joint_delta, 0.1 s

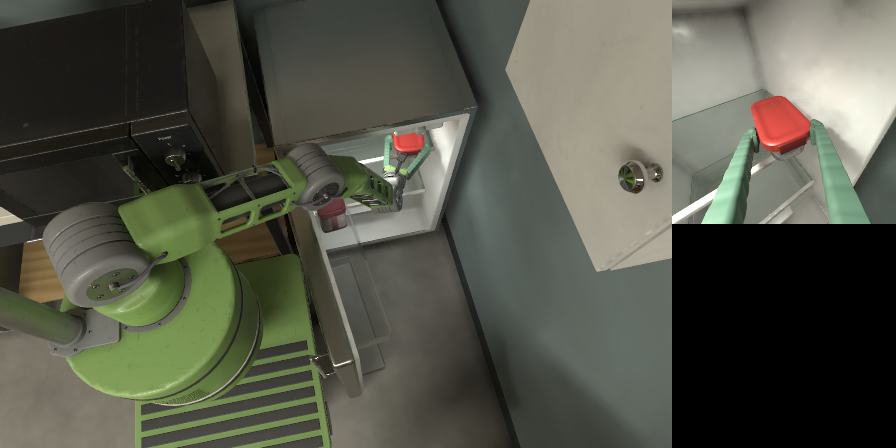R joints 66 107 48 129 44 22, 562 -671 50, 78 -42 -46, -47 -88 0, 102. Torso joints 11. Camera -268 -367 1347, 42 -2 -91, -18 -98 -7

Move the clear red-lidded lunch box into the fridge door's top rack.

R486450608595497428469
